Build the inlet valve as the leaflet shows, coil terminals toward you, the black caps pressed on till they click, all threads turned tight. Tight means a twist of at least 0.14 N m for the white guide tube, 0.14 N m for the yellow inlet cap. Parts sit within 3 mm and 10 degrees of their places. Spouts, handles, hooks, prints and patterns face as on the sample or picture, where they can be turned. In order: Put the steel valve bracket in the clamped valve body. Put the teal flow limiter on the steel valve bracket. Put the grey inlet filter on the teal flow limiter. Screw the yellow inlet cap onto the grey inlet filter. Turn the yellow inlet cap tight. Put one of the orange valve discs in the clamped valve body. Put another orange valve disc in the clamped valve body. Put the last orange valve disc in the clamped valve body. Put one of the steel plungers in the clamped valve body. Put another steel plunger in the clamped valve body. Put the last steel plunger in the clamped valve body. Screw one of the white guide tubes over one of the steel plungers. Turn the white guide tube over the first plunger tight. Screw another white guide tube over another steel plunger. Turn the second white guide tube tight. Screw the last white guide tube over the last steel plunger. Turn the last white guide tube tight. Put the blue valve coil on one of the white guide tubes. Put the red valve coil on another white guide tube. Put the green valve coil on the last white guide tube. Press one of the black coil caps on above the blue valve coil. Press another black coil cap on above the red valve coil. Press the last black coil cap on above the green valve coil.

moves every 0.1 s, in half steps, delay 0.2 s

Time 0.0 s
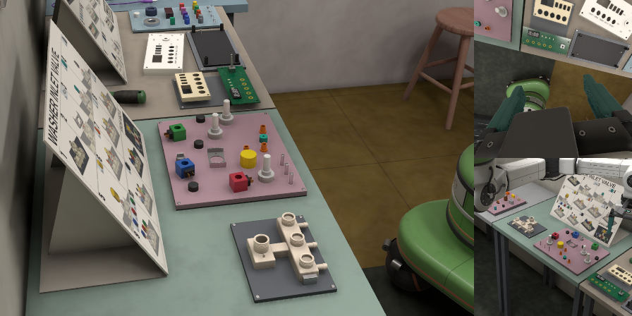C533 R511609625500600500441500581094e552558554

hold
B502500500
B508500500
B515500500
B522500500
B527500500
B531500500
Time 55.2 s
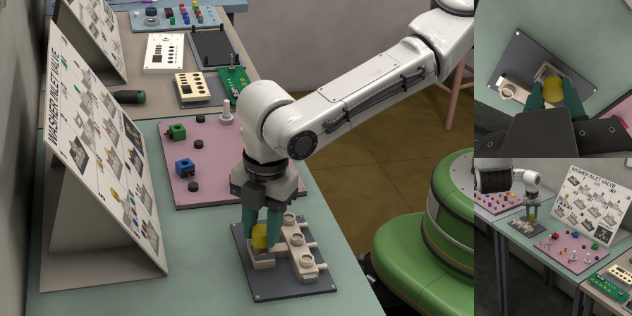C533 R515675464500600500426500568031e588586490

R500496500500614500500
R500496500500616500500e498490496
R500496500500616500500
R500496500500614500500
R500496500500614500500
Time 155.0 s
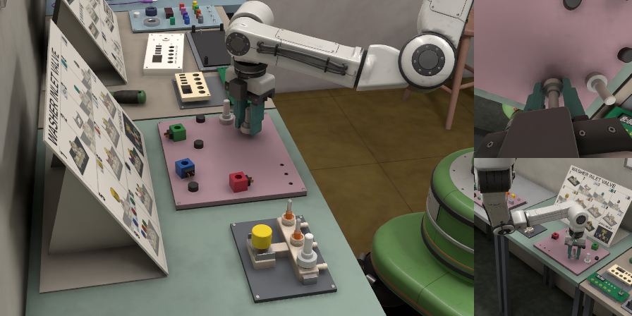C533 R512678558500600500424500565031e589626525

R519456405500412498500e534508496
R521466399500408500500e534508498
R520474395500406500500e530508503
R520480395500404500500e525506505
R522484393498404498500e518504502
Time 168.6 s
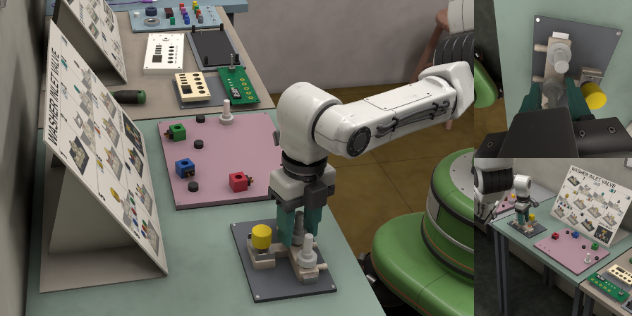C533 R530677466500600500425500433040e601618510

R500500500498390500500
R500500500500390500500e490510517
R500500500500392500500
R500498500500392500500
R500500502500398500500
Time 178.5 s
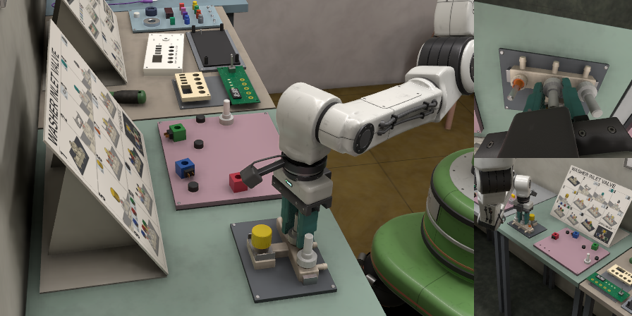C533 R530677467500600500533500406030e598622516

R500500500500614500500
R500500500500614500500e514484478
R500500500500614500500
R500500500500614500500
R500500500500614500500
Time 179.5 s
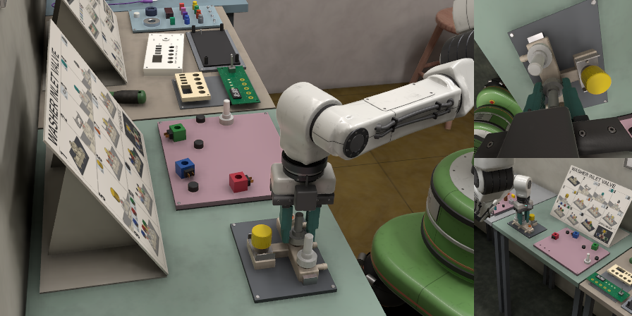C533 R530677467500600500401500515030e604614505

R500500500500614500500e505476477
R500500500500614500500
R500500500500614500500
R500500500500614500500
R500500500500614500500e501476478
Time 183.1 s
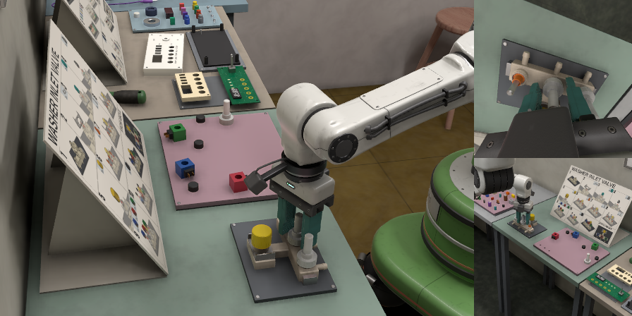C533 R530678466500600500572500430041e606595491

R500500500498386500500
R500500502500386500500
R500498500500386500500e499514510
R500498500500386498500
R500500500500384498500
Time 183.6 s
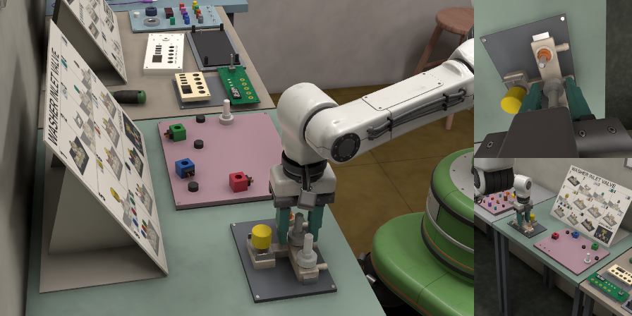C533 R530678467500600500594500535041e607600494

R500502502500384500500
R502500500500386500500
R500498500498386500500e499516512
R500498500498386500500
R500498500500386500500
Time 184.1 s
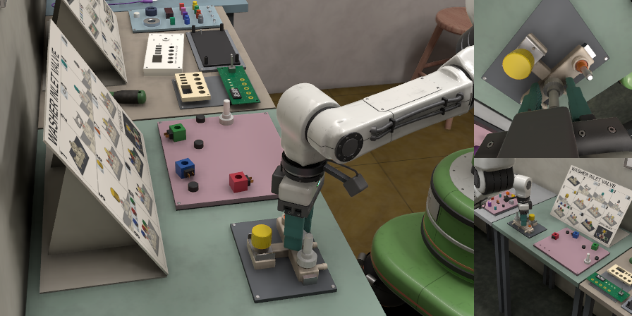C533 R530678467500600500517500599041e606605498

R500500502502384500500
R500500500500392500500
R500500500500432500500e497510508
R500500500500474500500
hold
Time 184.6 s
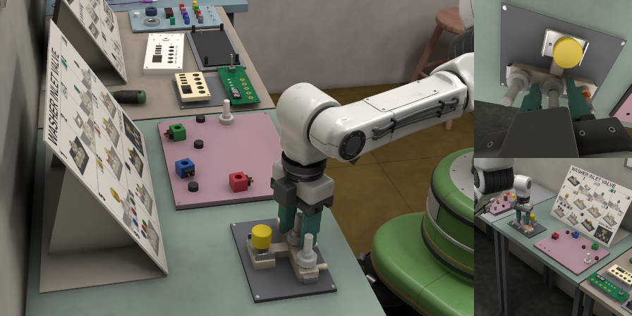C533 R530678467500600500433500574041e605610502

R500500502500500500460
hold
hold
hold
hold
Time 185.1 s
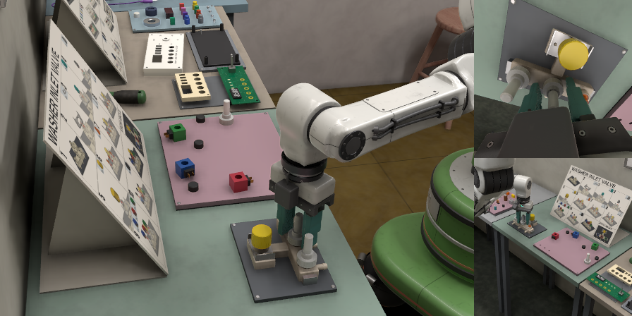C533 R530678467500600500431500573040e605610502

R500498500
hold
hold
R500498500500546500500
R500498500500592500500
R500500500500488500500
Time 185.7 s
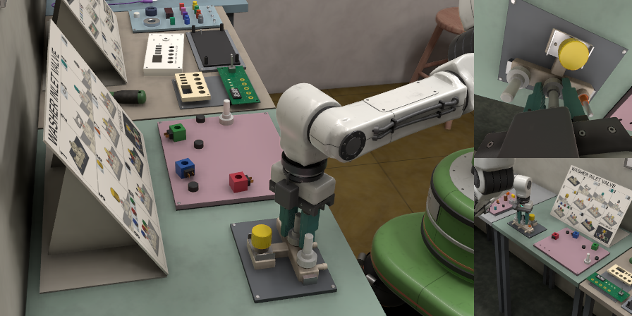C533 R530678467500600500433500574030e605610501

hold
hold
hold
hold
R500500502500522500500
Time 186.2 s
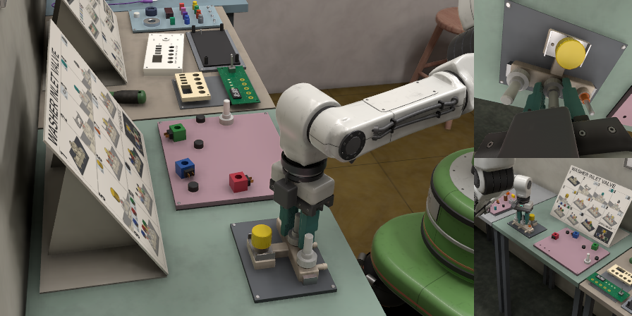C533 R530678467500600500436500577031e605610502

R500500502500540500500e505488489
R500500500500532500500
R500500500500514500500
hold
hold
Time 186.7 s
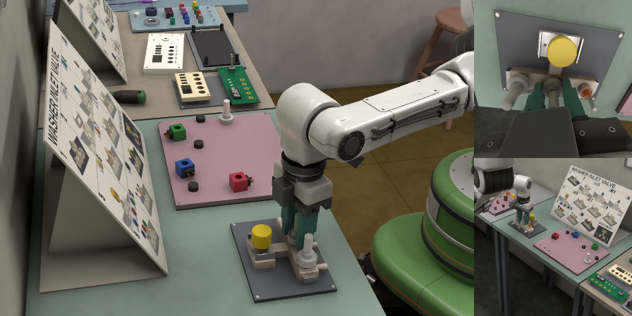C533 R530678467500600500451500587031e605609501

R500500500500502500510
R500500500500502500509
hold
hold
hold
hold
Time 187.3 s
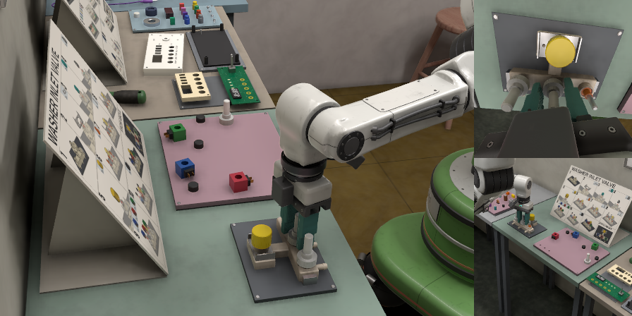C533 R530678467500600500452500588039e605609500

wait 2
R502486502
R502472502
R500452500
R498438502500498500500
R494436517500494500500
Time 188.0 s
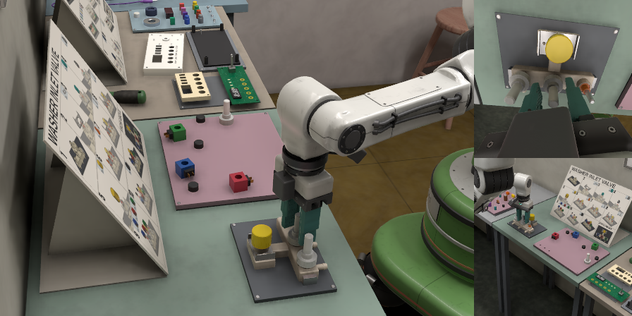C533 R531672467500600500452500588039e607608499

R490444535500488500504
R483456562500476500500
R478468585500466500500
R471480600502460500500e485528526
R469488602502458500500e479528529
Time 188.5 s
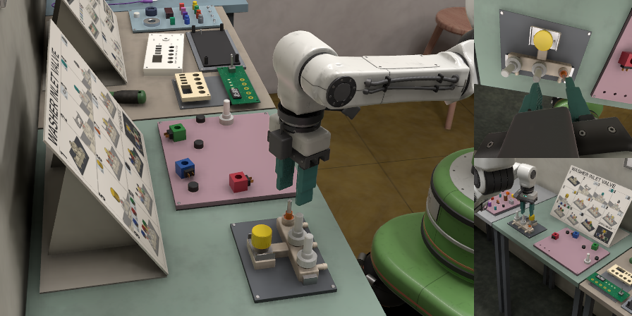C533 R527659479500600500438500579043e607609501

R471494602500456500500e474532533
R472498604500456500500e475526529
R470502604500456500500e473506511
R469504602502456500500e471490497
R471506602502456500500e466492500
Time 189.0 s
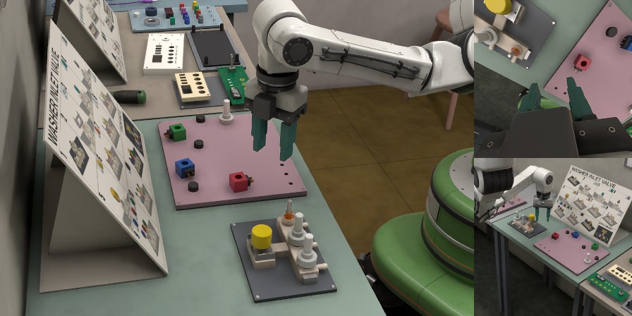C533 R519658506500600500413500549043e601615507

R472506604502458500500e460498507
R472506604500458500500e456506519
R471508602500456500500e452504522
R472510604500456500500e451510532
R469510602500456500500e451518544
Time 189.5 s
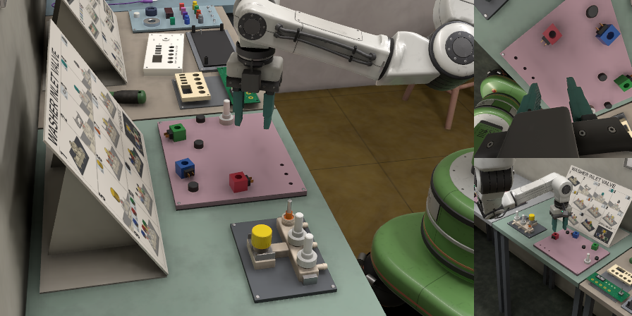C533 R512660533500600500401500513043e590615510

R470510604502456502500e452524554
R471512602502458502500
R475514596500460500500
R476516585500466500500
R480516569500474500500
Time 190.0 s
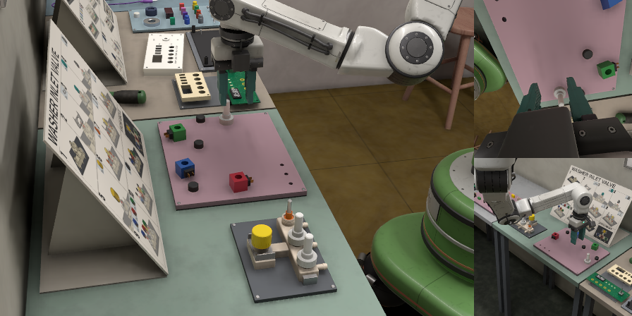C533 R504663559500600500403500474043e578620523

R486516554500484502500
R492516533500492502500e488502517
R496514519500496500500
R497506506
hold
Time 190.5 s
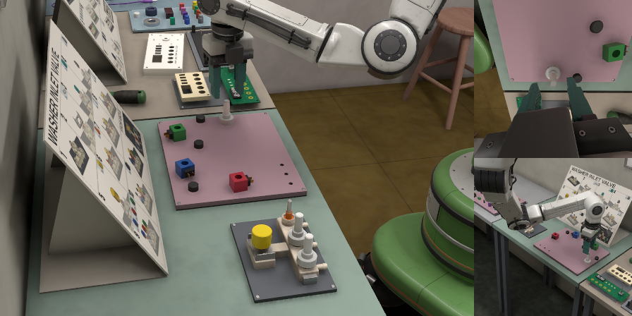C533 R501667571500600500408500461043e572621531

R500500500
hold
hold
R500508500
R502518500
R502530500
